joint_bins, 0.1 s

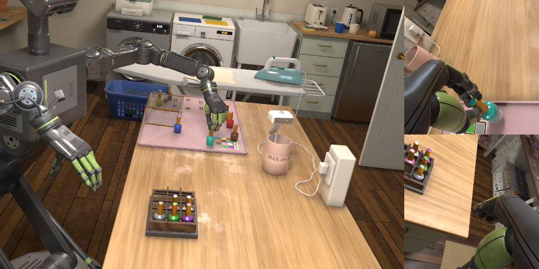R joints 137 86 -116 131 83 -73 39, 387 -312 1058, 0 0 -100, 99 15 0, 96, tips 15 -12 123, 21 106 124, 4 106 125, -13 107 122, -28 104 102. L joints 82 84 -87 89 116 -51 -43, 471 443 935, 6 -4 -100, -79 60 -7, 6, tips 15 -36 124, 24 -59 126, 6 -55 124, -10 -40 62, -21 -40 56. Torso joints 400. Base. Camera 969 -1081 1626, -30 86 -41, 92 38 11

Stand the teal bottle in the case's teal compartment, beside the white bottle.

128 128 128 128 128 128 128 255 128 128 128 128 128 128 128 128 128 128 128 128 128 128 128 129 128 129 128 128 127 129 0 128 128 128 128 128 128 128 128 128 128 128 127 128 128 128 128 128 128 128
